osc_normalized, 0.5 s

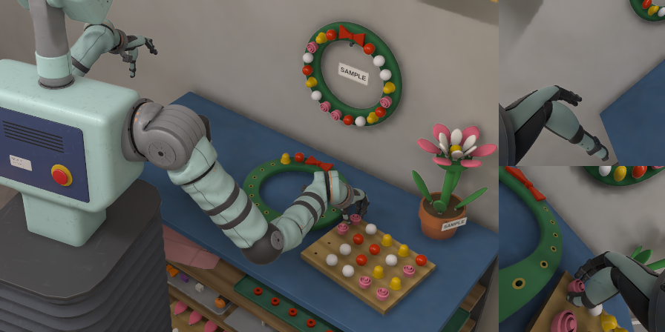R 461 -517 727, 7 -13 -99, 90 -42 12, 25, tips 13 19 104, 20 57 105, 5 55 106. L 570 146 971, 25 -5 -97, -95 16 -26, 81, tips 13 10 103, 18 -89 104, 3 -90 105. Base. Camera -930 -814 2021, 72 31 -63, 39 -92 0

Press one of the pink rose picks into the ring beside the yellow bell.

[0.001, -0.004, 0.046, 0.000, 0.000, 0.000, 0.48, 0.001, -0.021, 0.000, 0.000, -0.050, 0.001, 0.000, 0.017, -0.005, 0.000, 0.000, 0.000, 0.000, 0.000, 0.000, -1.00, 0.000, 0.000, 0.000, 0.000, 0.000, 0.000, 0.000, 0.000, 0.000, 0.000, 0.000, 0.000]
